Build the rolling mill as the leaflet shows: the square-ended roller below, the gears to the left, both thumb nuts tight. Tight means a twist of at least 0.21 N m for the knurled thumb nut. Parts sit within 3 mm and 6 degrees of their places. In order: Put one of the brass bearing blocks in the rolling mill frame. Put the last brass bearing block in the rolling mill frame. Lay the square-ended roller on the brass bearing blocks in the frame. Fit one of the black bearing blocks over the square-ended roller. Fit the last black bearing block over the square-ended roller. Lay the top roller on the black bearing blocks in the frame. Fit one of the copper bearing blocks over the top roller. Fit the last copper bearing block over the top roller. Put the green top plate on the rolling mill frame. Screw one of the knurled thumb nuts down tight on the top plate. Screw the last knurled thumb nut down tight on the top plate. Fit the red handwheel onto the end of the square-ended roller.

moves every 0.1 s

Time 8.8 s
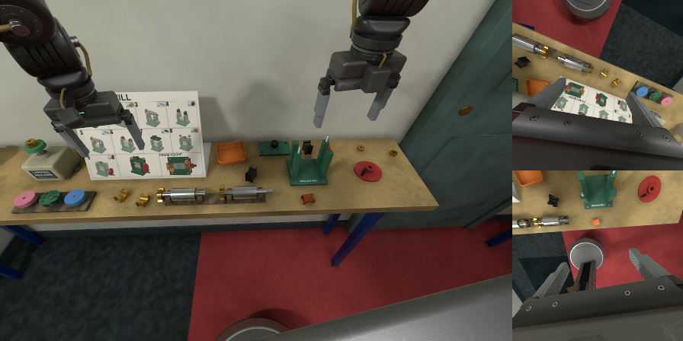C549 R546566343500600500598500520110e600491313 L419585340500600500402500480110e387503289 E489549

hold
E510502
E535507
E564514
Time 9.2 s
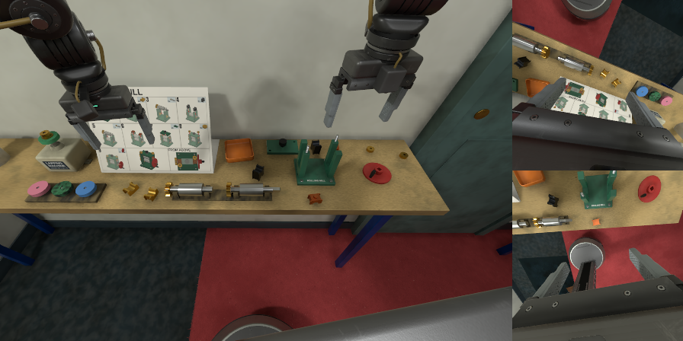C550 R555566340500600500599500512110e607490305 L428585347500600500401500488110e391503298 E493550

E583518
E580517
E557512
hold
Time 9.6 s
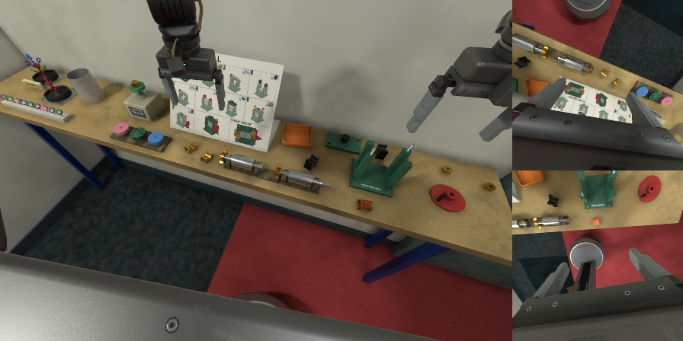C554 R585565319500600500598500481110e624489270 L467583364500600500402500519110e417502329 E511554

hold
hold
hold
hold
hold
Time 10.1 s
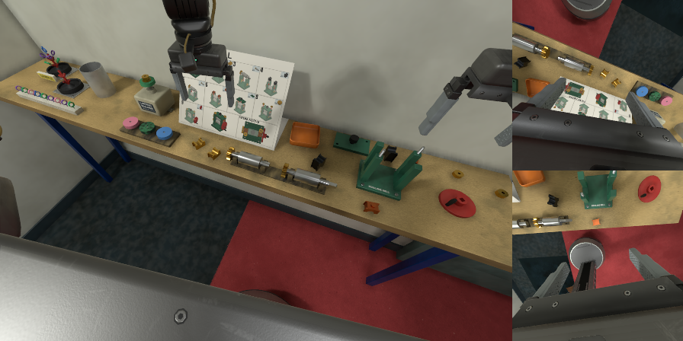C554 R588565317500600500598500479110e625489267 L470583365500600500402500521110e420502331 E512554

L499494493e498492495
L497488486e495484489
L495482479e490482486
L494479475e487484485
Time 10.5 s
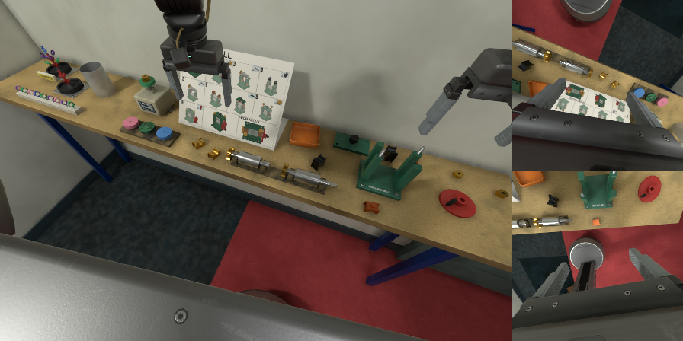C554 R588565317500600500598500479110e625489267 L469578359500600500402500521110e417497328 E512554

L494480476
L495483480
L497487486e494489490
L499491490e497490491
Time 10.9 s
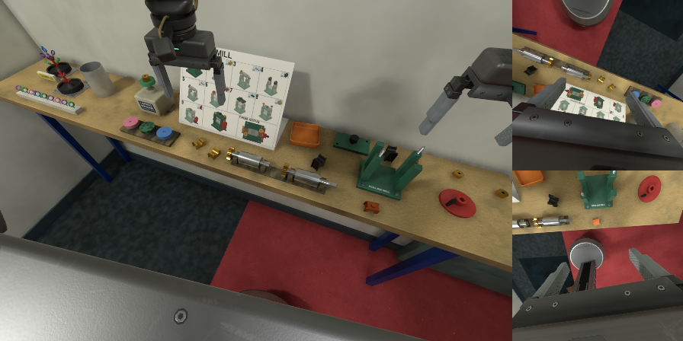C554 R588565317500600500598500479110e625489267 L467571352500600500402500521110e413492323 E512554

Le499493495
hold
L499500500
hold
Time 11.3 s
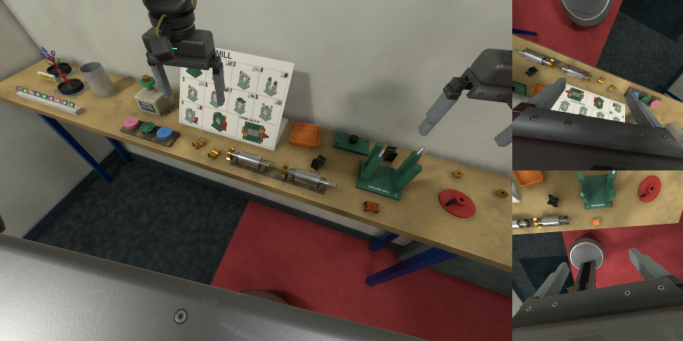C554 R588565317500600500598500479110e625489267 L467571351500600500402500521110e413490321 E512554

hold
B500500498
B500500492
B500500483
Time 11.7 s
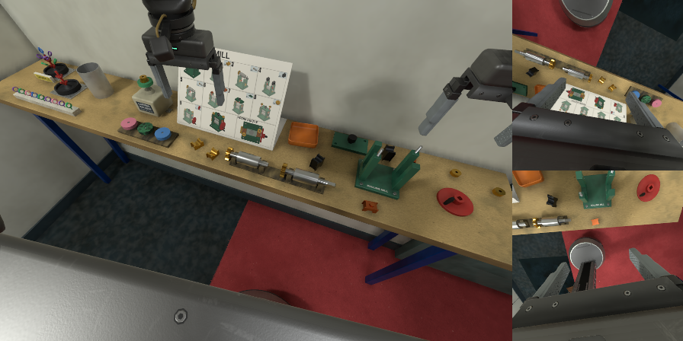C554 R588565317500600500598500479110e625489268 L467571351500600500402500521110e412490321 E512554

B500500473
R502500499 L502500500 B500500465
B500500456
L502499499 B500500450
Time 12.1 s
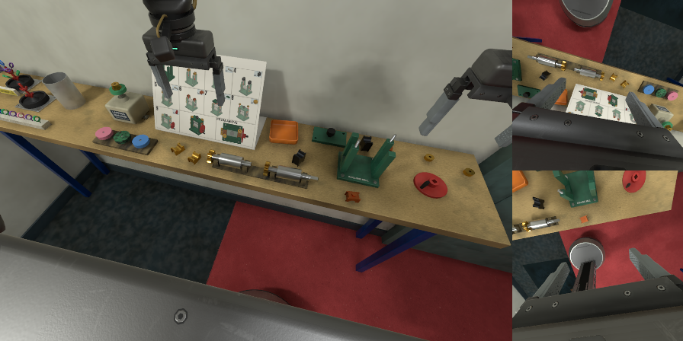C554 R588565317500600500598500479110e624489270 L467571351500600500402500521110e411490319 E512554

B500500443
L501499499 B500500437
R501500499 L501500500 B500500431
B500500426
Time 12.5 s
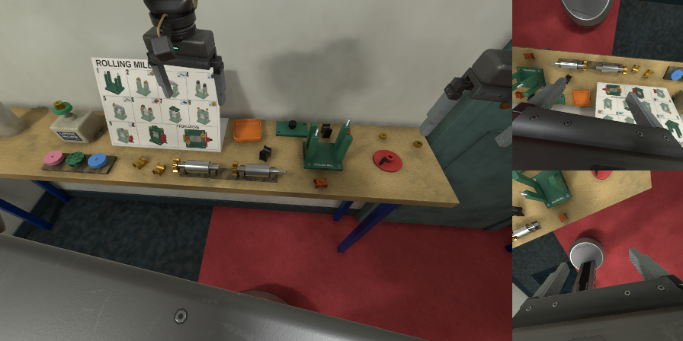C554 R588565316500600500598500479110e624489271 L467571351500600500402500521110e410490319 E512554

B500500424
B500500421
B500500419
B500500418
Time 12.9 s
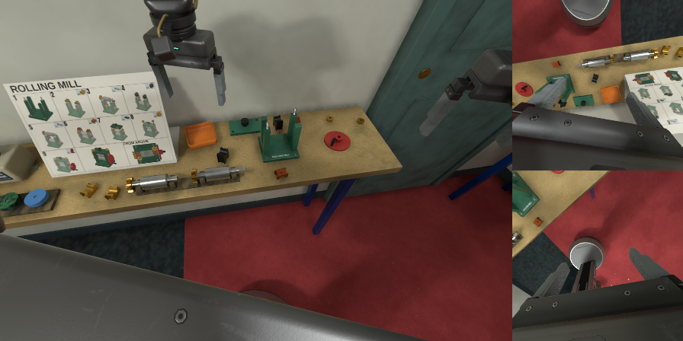C554 R588565316500600500598500479110e624489271 L467571351500600500402500521110e410490319 E512554

B500500420
B500500422
B500500423
R499499499 B500500426
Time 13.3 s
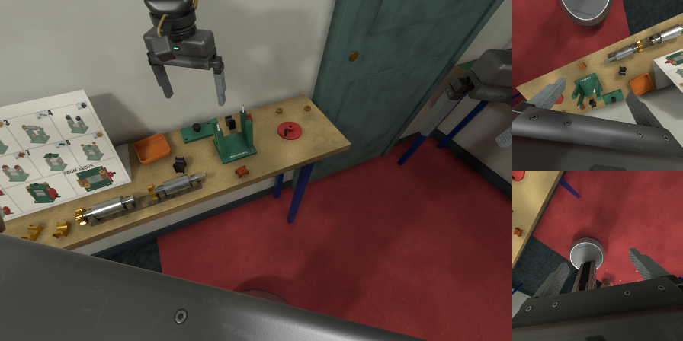C554 R588565316500600500598500479110e625489267 L467571351500600500402500521110e413490321 E512554

B500500431
B500500438
B500500444
B500500450
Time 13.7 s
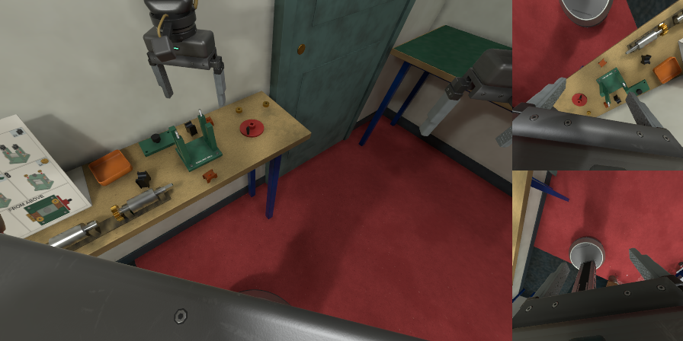C554 R588565316500600500598500479110e624489269 L467571351500600500402500521110e411490320 E512554

B500500458
R499500500 B500500466
B500500474
R498500501 L498500500 B500500483
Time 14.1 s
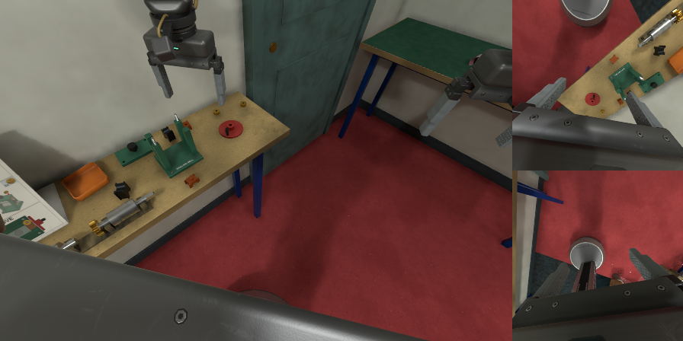C554 R588565316500600500598500479110e625489268 L467571351500600500402500521110e412490321 E512554

L497500499 B500500492
B504500498
B514500500
B526500501
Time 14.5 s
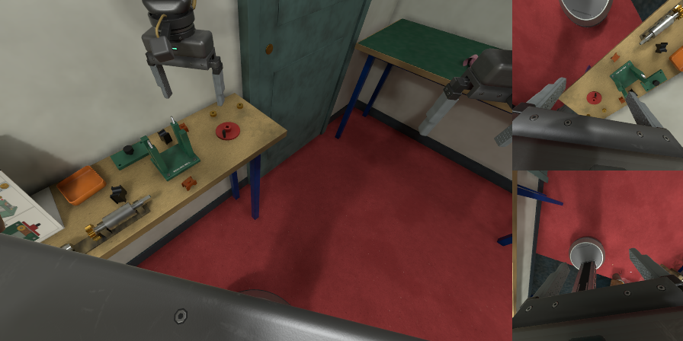C554 R588564317500600501598500479110e626489268 L467571351500600501402500521110e413490322 E512554

L502502505 B538500501
B547500501
B555500500
B561500500
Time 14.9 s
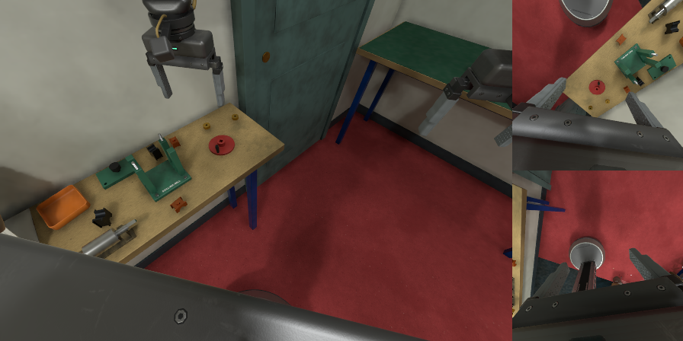C554 R588565317500600500598500479110e624489264 L467571351500600500402500521110e412490318 E512554

B564500500
B563500501
B561500501
B555500500
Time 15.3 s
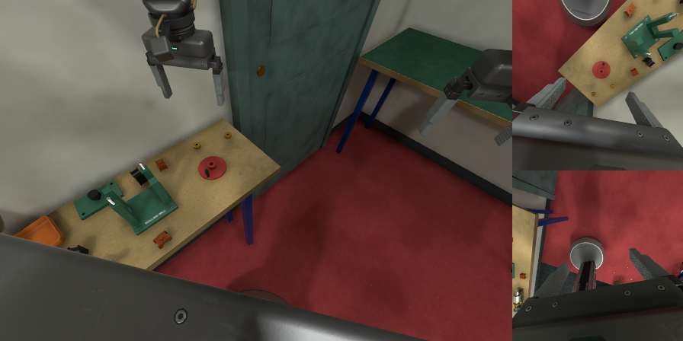C554 R588565317500600500598500479110e624489264 L467571351500600500402500521110e412490318 E512554

B548500500
B540500500
B529500500
B517500500
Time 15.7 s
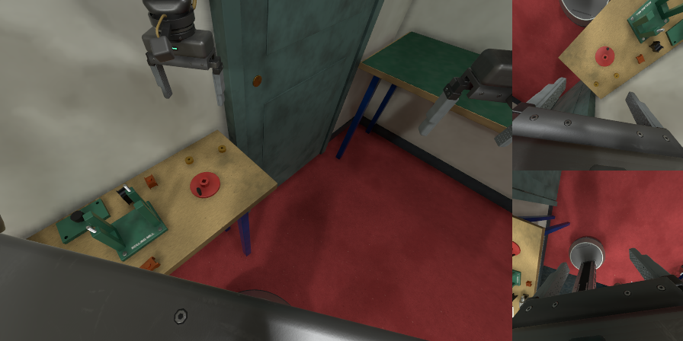C554 R587565316500600500598500479110e625489266 L467571350500600500402500521110e412490320 E512554

B505500502
B499500507
B499500516
B500500526
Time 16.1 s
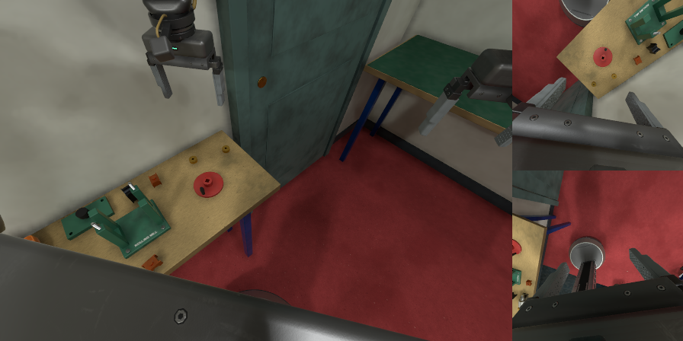C554 R588565317500600500598500479110e625489268 L467571351500600500402500521110e412490322 E512554

R499501504 B500500536
L498502504 B500500544
R498500501 B500500552
L498499498 B500500558
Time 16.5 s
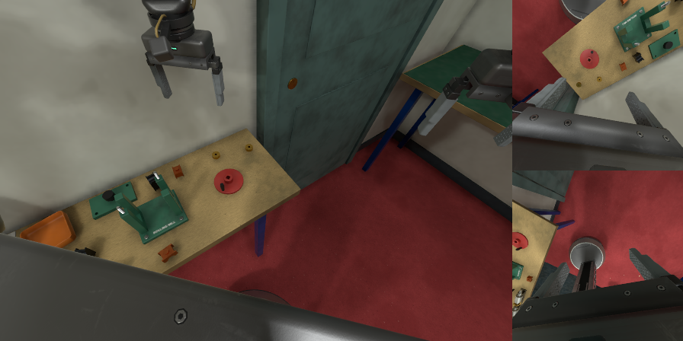C554 R587565317500600500598500479110e626489264 L467571351500600500402500521110e414490323 E512554

R498498498 B500500564
B500500571
B500500576
L499501501 B500500577
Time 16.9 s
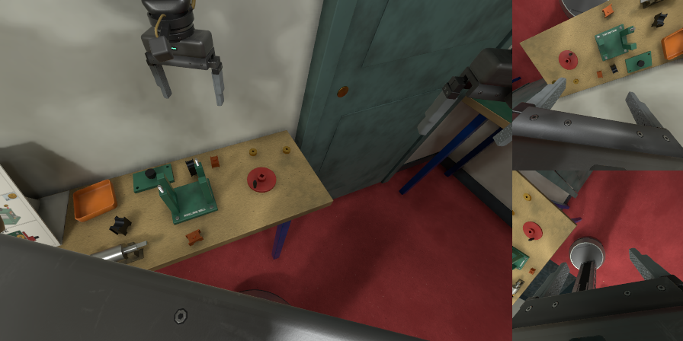C554 R587565317500600500598500479110e626489263 L467571351500600500402500521110e415490324 E512554

R499500500 B500500580
B500500579
L499499498 B500500579
B500500579
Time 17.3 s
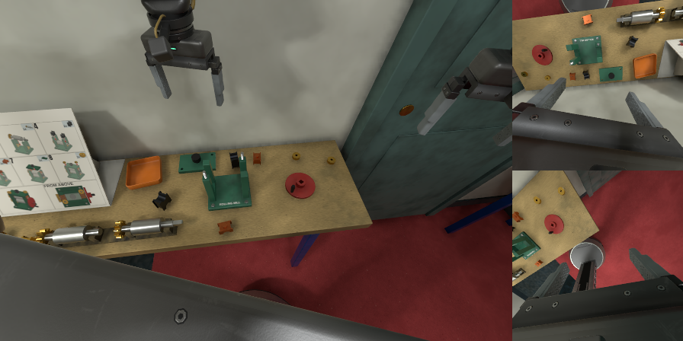C554 R587565317500600500598500479110e625489268 L466571351500600500402500521110e412490321 E512554

B500500576
B500500572
B500500567
B500500561
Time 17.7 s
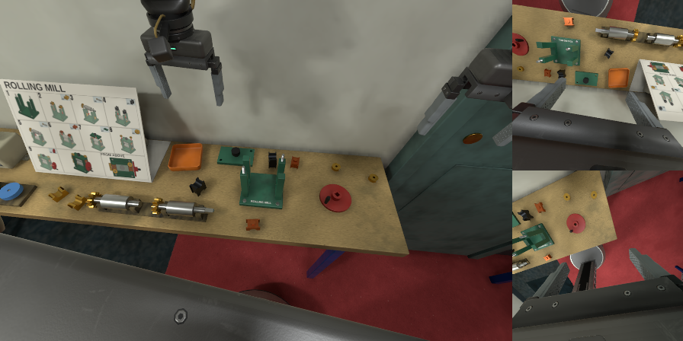C554 R587565317500600500598500479110e626489264 L466571350500600500402500521110e415490323 E512554

B500500555
B500500547
R501500499 L502500500 B500500538
R502500499 B500500529
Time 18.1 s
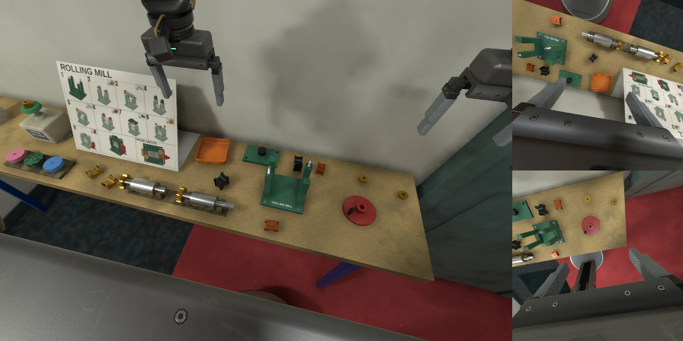C554 R587565317500600500598500479110e625489268 L467571351500600500402500521110e412490321 E512554

B500500520
B500500511
R501500499 L502499500
R501500499
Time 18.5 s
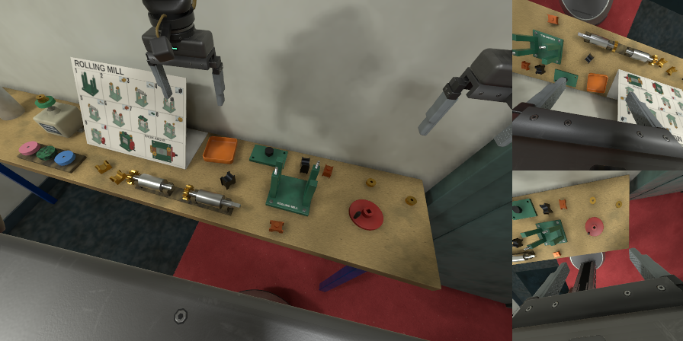C554 R587565317500600500598500479110e625489267 L467571351500600500402500521110e413490321 E512554

hold
hold
hold
hold
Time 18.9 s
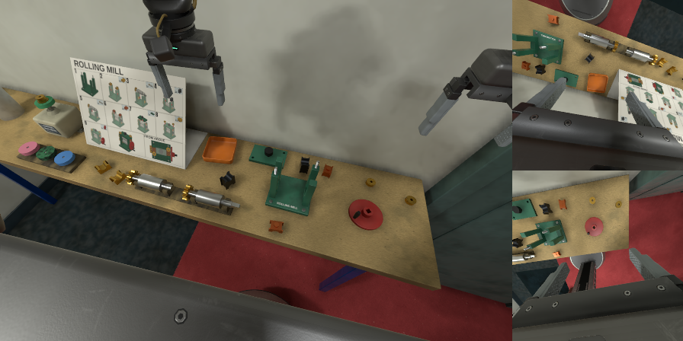C554 R588565317500600500598500479110e625489267 L467571351500600500402500521110e413490321 E512554

L491505501500501500497
L480512502501503500491
L466520504502505499500
L455527505503507499493
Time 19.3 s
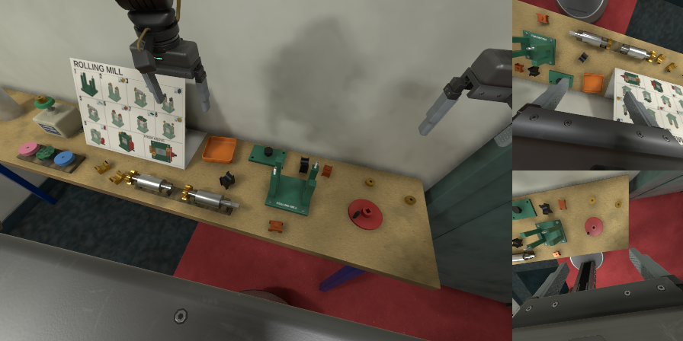C554 R587565317500600500598500479110e625489267 L457577352501600502404500526095e405493321 E512554

L447531506503508499500e455522492
L444533506503509499492e454525489
L444533506503509499500e454528486
L444534506503508499493e455530484
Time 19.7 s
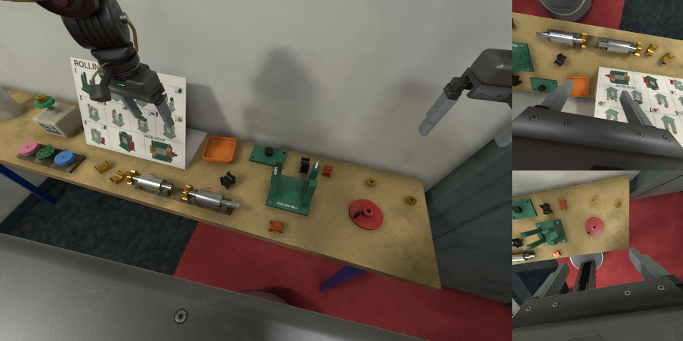C554 R588565317500600500598500479110e625489267 L434591355503600506408500538080e386504317 E512554

L443534507503508499500
L443534507503509499492
L443535506503509499500e461540478
L443534506503508499493e465540477
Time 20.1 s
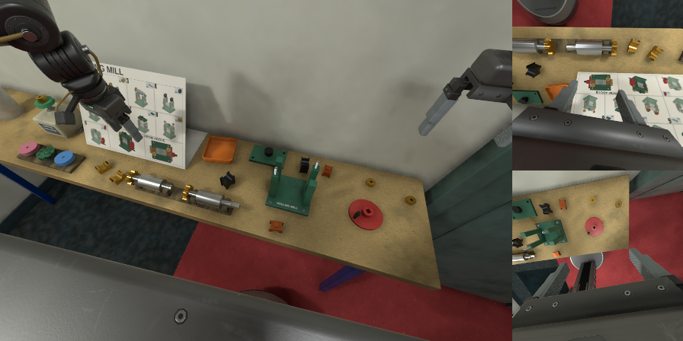C554 R588565317500600500598500479110e625489267 L410606357506599509413501550065e369519308 E512554

L443534506503508499500e470540477
L444533507503509499493e474538477
L444534507503509499500e479537479
L443533507503509499493e483532480
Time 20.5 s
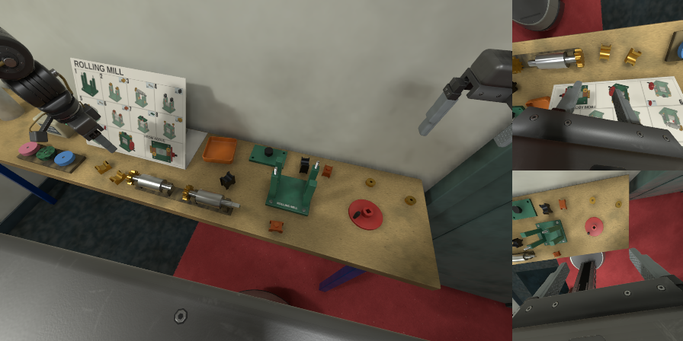C554 R588565317500600500598500479110e625489267 L387620360509599511420501560051e357535299 E512554

L446532506503508499500e489526486
L451529506503507499497e493519490
L460526506502506499500e498513498
L470525505502505499500e500512501
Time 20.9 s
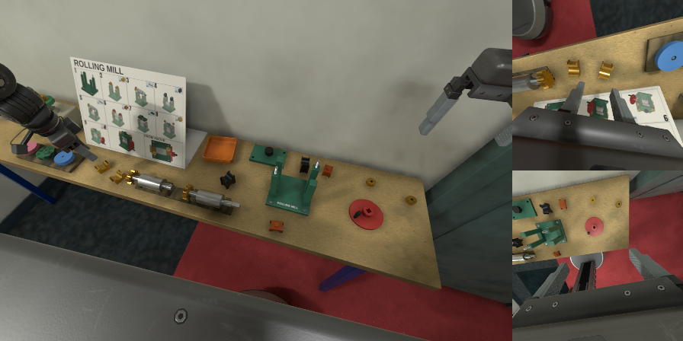C554 R588565317500600500598500479110e625489267 L367632362513598513426501568047e354543295 E512554

L482525504
L492526502501501500500
L498521501
L500516500
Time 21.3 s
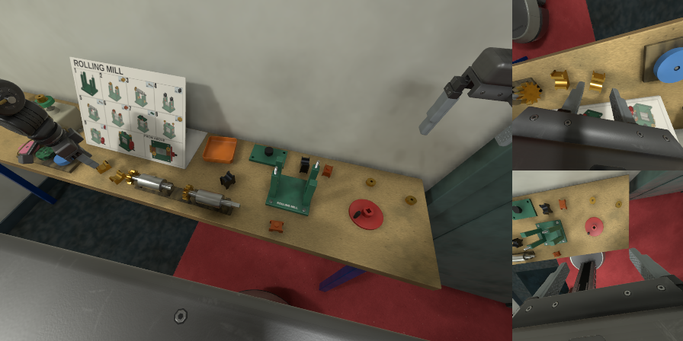C554 R588565317500600500598500479110e625489267 L364642362513598513428500569047e355547296 E512554

L501508500
hold
hold
hold
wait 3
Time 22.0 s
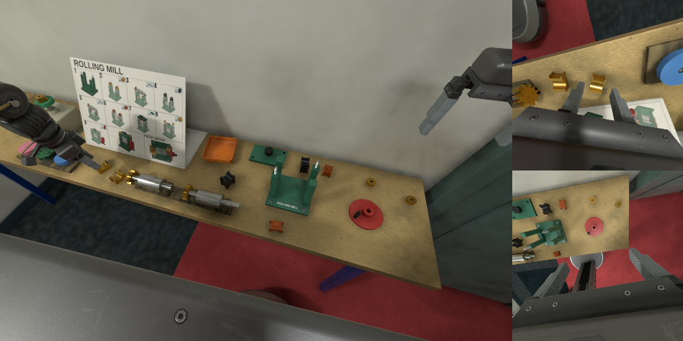C554 R588565317500600500598500479110e625489267 L364643362513598514428500569047e355548297 E512554

L500508500
L500516500
L500519500
L500516500
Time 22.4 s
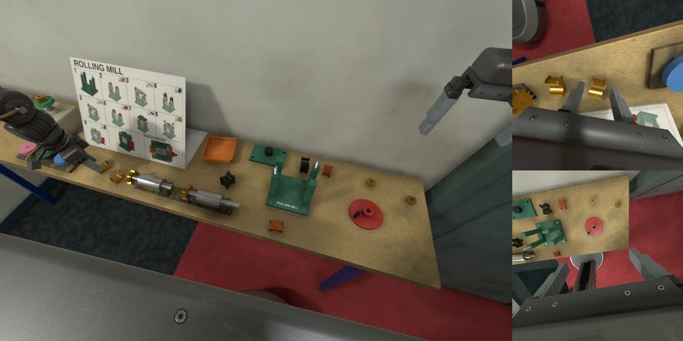C554 R588565317500600500598500479110e625489267 L364648362513598514428500569047e356549299 E512554

L500509500
hold
hold
L500499500500501500460
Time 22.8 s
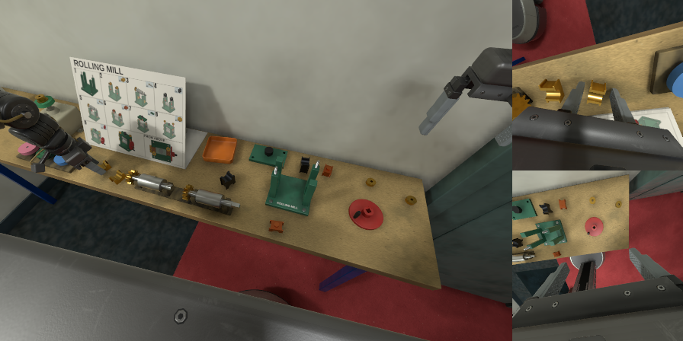C554 R588565317500600500598500479110e625489267 L364651362513598514428500569047e357550299 E512554

L500500500500501500460
L500500500500500500460
L500500499500500500467
hold
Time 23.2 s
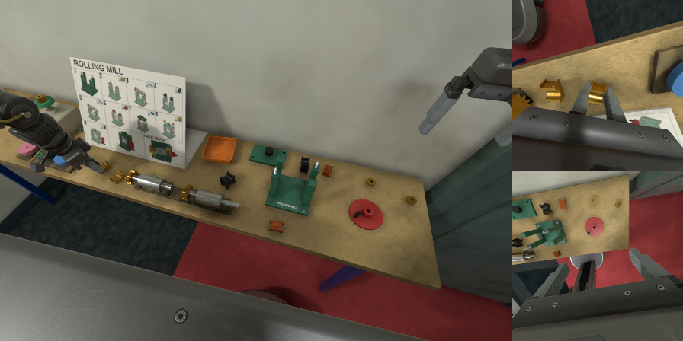C554 R588565317500600500598500479110e625489267 L364651362513598513428500570027e357550299 E512554

hold
L501500500
hold
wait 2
L500489500
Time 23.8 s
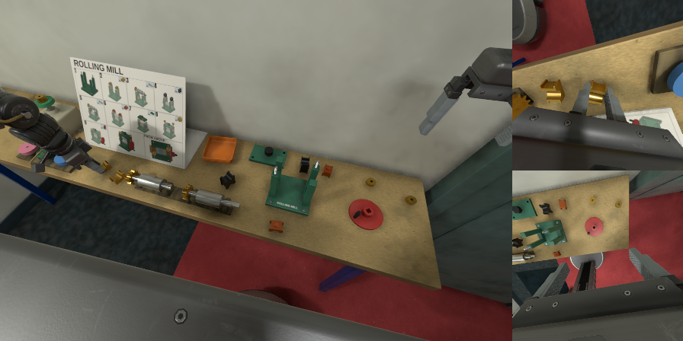C554 R588565317500600500598500479110e625489267 L364650362513598513428500570027e357550299 E512554

L503478500500501500500
L515470498500507500500
L530470496500515500500
L548474494500523500500
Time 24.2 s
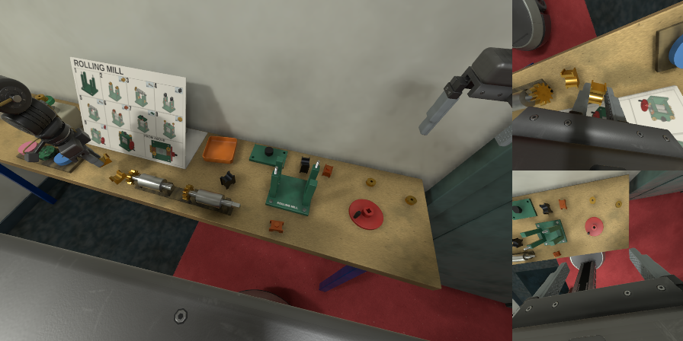C554 R588564317500600500598500479110e625489267 L372639362515598512439500579027e355547297 E512554

L561480493500529500500
L567483493500533500500
L567483492500534499500e516487523
L567482491499533499500
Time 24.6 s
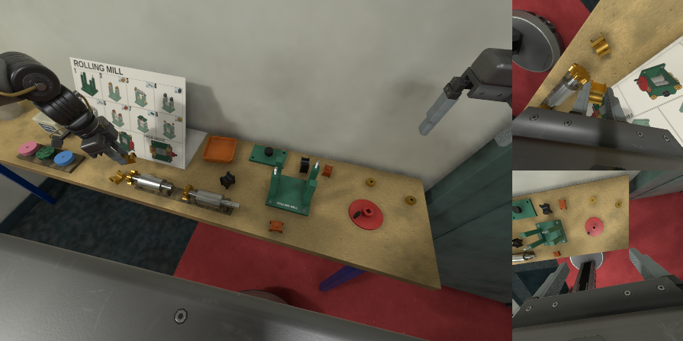C554 R588565317500600500598500479110e625489267 L396633359518598505475499597027e359543303 E512554

L568482491500533499500
L568483491500534500500
L566483492500533500500e534484535
L566483492499533499500e539483536
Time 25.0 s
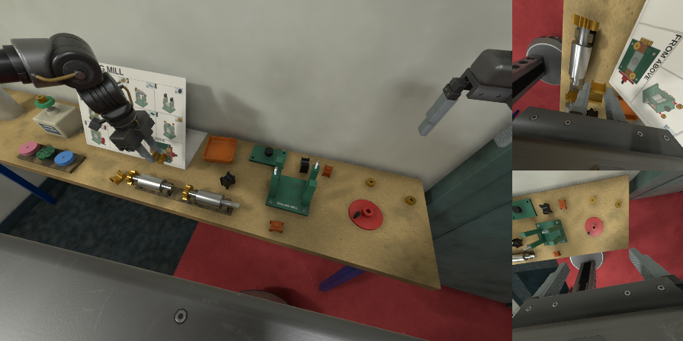C554 R588565317500600500598500479110e625489267 L424626355518598496523500597027e371537317 E512554

L566482492499533499500e546481536
L565483492500533500500
L566482492500533500500
L566482492500533500500
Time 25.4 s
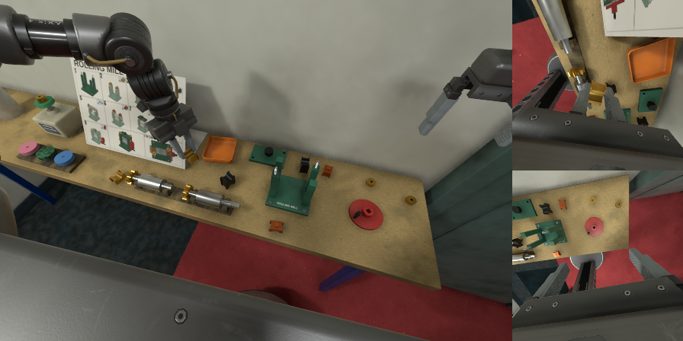C554 R588565317500600500598500479110e625489267 L454618352513598486570500572027e391530331 E512554

L565483492500533499500
L564483492500532499500e565481519
L565482492500532499500
L564482493500532500500
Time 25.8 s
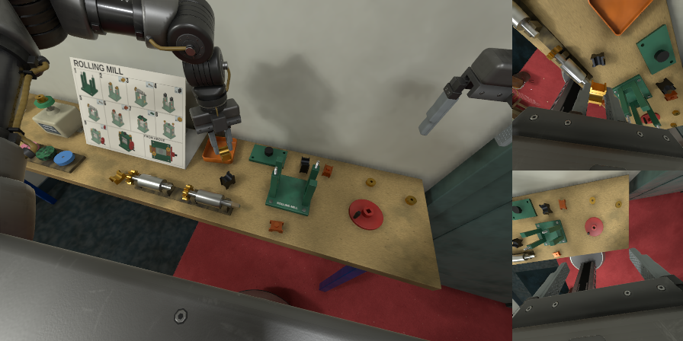C554 R588565317500600500598500479110e625489267 L481611348506598482595500532027e418522340 E512554

L564482493500533500500
L561484493500531500500
L556486494500528500500
L547488495501524499500e557486488
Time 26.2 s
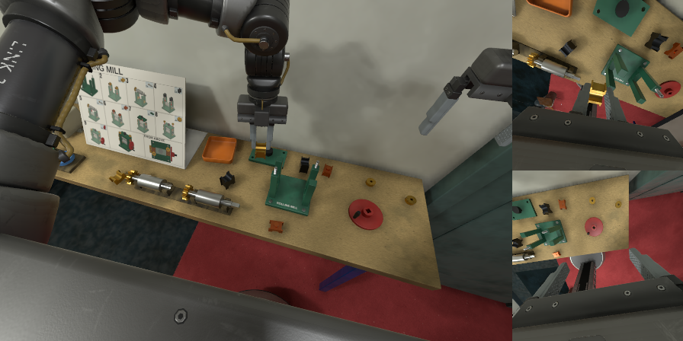C554 R587565317500600500598500479110e625489267 L506604346497598481599501489027e449516339 E512554

L538493496501520499500
L525504497500513499500
L514515499500508500500
L505521500
